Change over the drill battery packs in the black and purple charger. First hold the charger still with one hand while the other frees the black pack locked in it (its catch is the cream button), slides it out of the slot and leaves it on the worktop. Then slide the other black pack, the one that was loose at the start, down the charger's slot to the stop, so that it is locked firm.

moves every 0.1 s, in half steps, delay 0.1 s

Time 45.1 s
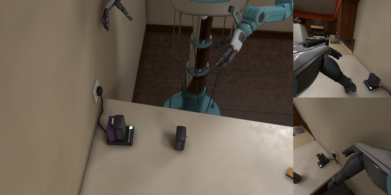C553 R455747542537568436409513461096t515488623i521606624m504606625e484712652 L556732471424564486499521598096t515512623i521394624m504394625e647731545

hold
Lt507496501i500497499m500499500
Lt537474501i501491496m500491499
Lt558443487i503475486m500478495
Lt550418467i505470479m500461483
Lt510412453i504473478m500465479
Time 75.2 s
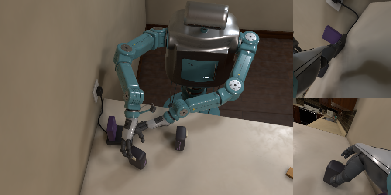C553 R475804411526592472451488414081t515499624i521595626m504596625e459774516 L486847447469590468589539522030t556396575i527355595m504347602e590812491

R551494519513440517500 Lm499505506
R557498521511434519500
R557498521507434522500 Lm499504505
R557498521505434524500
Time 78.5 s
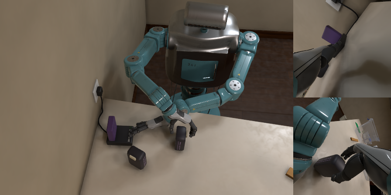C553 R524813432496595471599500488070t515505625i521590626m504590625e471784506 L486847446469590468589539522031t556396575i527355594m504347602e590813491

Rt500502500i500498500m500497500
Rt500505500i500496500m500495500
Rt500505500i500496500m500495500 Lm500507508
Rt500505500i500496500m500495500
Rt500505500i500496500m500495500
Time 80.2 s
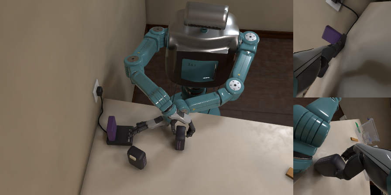C553 R524813432496595471599501488041t515520624i521575625m504575625e471784506 L486847446469590468589539522031t556396575i527355594m504347602e590813490

R500486496m501482495
R500478498
R498474498
R496472498
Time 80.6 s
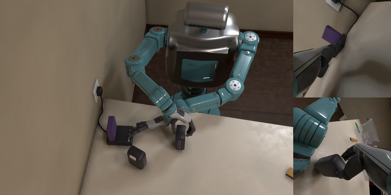C553 R524810432496595470599500488040t515519624i520574625m504574625e472783506 L486847446469590468589539522031t556396575i527355594m504347602e590813490

R498478498
R498486498 Lm500506507
R498494496
hold
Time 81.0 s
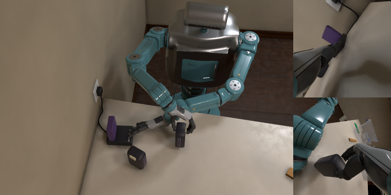C553 R524806432496595471599501488040t515519624i520574625m504574625e473781506 L486847446469590468589539522031t556396575i527355594m504346602e590813491

hold
Lm500506506
R498502496500502500500
R496502494500514500500
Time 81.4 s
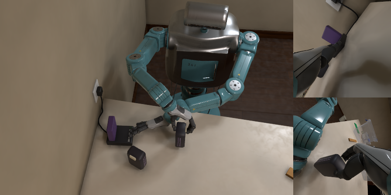C553 R524805432496595470599500487040t515519624i520574625m504574625e474781506 L486847446469590468589539522031t556396575i527355594m504347602e590813490

R492500492500528500500e484486509
R485498489502544500500e479476519
R481498487500556500500
R481500485500564500500
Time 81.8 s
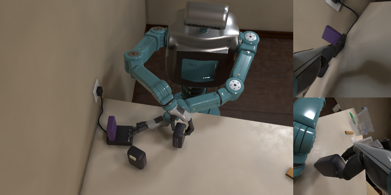C553 R522805430488596473593501463040t515519624i520574625m504574625e471778508 L486847446469590468589539522031t556396575i527355594m504347602e590812491

R481498483500566500500
R481498483500566500500
R481498483500566500500
R479498483502566498500e530468502
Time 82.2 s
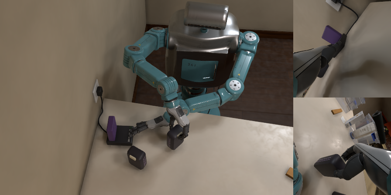C553 R518805428476595481565501424040t515519624i520574625m504574625e470772511 L486847446469590468589539522031t556396575i527355594m504347602e590813491

R479498483502566498500e542468498
R479498481500566500500
R479500481500566500500
R479500481500564500500
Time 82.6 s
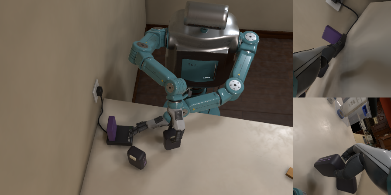C553 R512805425471596497516502401040t515519624i520574625m504574625e481766510 L486847446469590468589539522031t556396575i527355594m504347602e590812491

R479502483500562500500
R483512485500554500500
R485520487500542500500
R489532491502524500500
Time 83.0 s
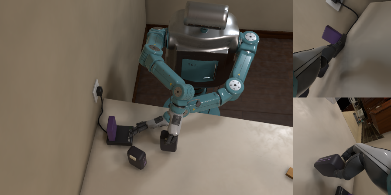C553 R509806423472596507480501402040t515519624i520574625m504574625e491768507 L486847446469590468589539522031t556396575i527355594m504347602e590812491

R494536494500510500500t503543483i501471491
R498532496 Lm500506507
R498522498e496500498
R498512498e498494502
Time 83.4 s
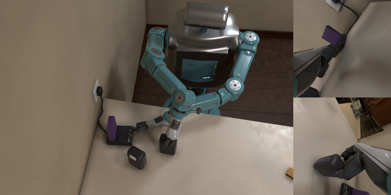C553 R509813422472596510472501404040t514518624i523573625m505574625e493771505 L486847446469590468589539522031t556396575i527355594m504346602e590813490

Lm500506506
Lm500505505
R498504496 Lm500505505
R498504496502500500500 Li507532524m500506506
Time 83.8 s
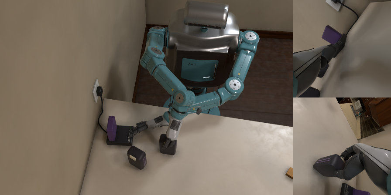C553 R509813422472596509472501404040t514519624i523573625m505575626e493771505 L486847447469590468589539522031t556396575i527355594m504346602e590812491

hold
hold
R498506496t504534489i497479494m499487496
Rt501512498i499493499m500495499
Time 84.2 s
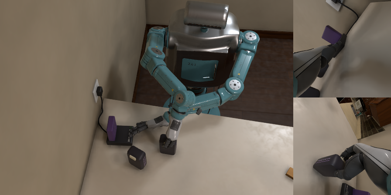C553 R509813422472596510472502404040t513519624i523573625m505575626e493771505 L486847447469590468589539522031t556396575i527355594m504347602e590812491

Rt500499500i501500500m500501500
Rt500499500i501501500
Rt500500499i501501500m500501500 Lm501506507
Rt500501500i500501500m500501500
